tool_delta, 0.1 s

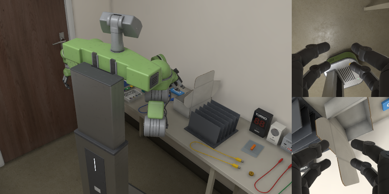R 231 930 1546, 56 77 30, -24 -19 95, 34, tips 18 -25 147, 18 25 147, -18 25 147, -18 -25 146. L -499 1091 1785, 0 100 0, 89 0 46, 33, tips 18 25 147, 18 -25 147, -18 -25 147, -18 25 147. Base. Camera 1198, 1 55 83, 100 -2 0

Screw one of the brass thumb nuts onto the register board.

R469458522509504497499t500500500i500500500m500500500r500500500 L500500500500500500501i500500500m500500500r500500500 B500500500
